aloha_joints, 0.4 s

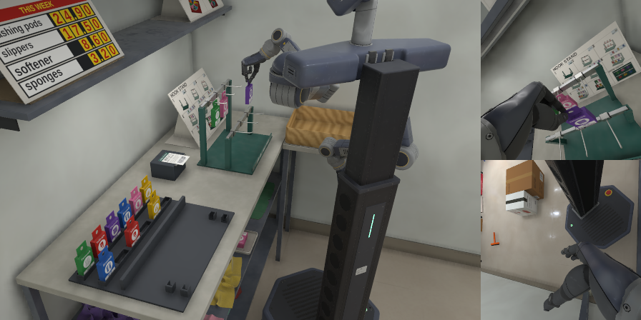R joints -18 -16 -14 90 -15 -109 -73, 147 -229 -22, -10 -90 -43, -49 42 -76, 96, tips 15 -12 123, 21 106 124, 4 106 125, -13 107 122, -28 104 102. L joints -53 77 58 68 -97 -83 46, 598 121 347, 6 10 -99, -54 -83 -12, 0, tips 16 -40 124, 16 -52 126, 7 -45 62, -11 -43 56, -22 -42 51. Torso joints 672. Base. Camera -966 815 944, 79 -33 -51, -38 -92 1
[-0.927, 1.344, 1.018, 1.190, -1.697, -1.456, 0.800, 0.00, 0.016, -0.040, 0.124, 0.016, -0.052, 0.126, 0.007, -0.045, 0.062, -0.011, -0.043, 0.056, -0.022, -0.042, 0.051, -0.316, -0.275, -0.240, 1.564, -0.268, -1.905, -1.276, 1.00, 0.015, -0.012, 0.123, 0.021, 0.106, 0.124, 0.004, 0.106, 0.125, -0.013, 0.107, 0.122, -0.028, 0.104, 0.102, 0.672, 0.000, 0.000, 0.000]

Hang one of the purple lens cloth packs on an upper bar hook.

[-0.785, 1.343, 1.022, 0.915, -1.668, -1.401, 0.968, 0.00, 0.018, -0.049, 0.121, 0.018, -0.044, 0.122, 0.007, -0.045, 0.062, -0.011, -0.043, 0.056, -0.022, -0.042, 0.051, -0.316, -0.277, -0.240, 1.565, -0.269, -1.903, -1.275, 1.00, 0.015, -0.012, 0.123, 0.021, 0.106, 0.124, 0.004, 0.106, 0.125, -0.013, 0.107, 0.122, -0.028, 0.104, 0.102, 0.672, 0.000, 0.000, 0.000]
